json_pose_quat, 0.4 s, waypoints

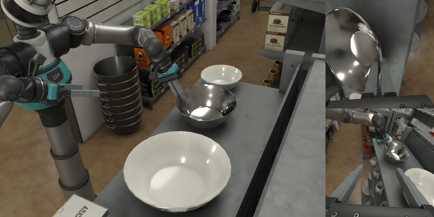R 304 -83 254, 28 85 -44, 96 -24 14, 80. L 457 235 65, 44 5 -90, -89 -12 -44, 4. Camera 937 -684 749, -43 70 -57, 87 48 -8
{"right": {"position": [0.304, -0.083, 0.254], "rotation": [0.276, -0.648, -0.550, -0.450], "gripper": 0.080}, "left": {"position": [0.457, 0.235, 0.065], "rotation": [0.169, -0.734, 0.640, -0.153], "gripper": 0.004}}

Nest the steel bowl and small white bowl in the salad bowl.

{"right": {"position": [0.305, -0.083, 0.254]}, "left": {"position": [0.455, 0.232, 0.078], "rotation": [0.162, -0.733, 0.644, -0.143], "gripper": 0.000}}
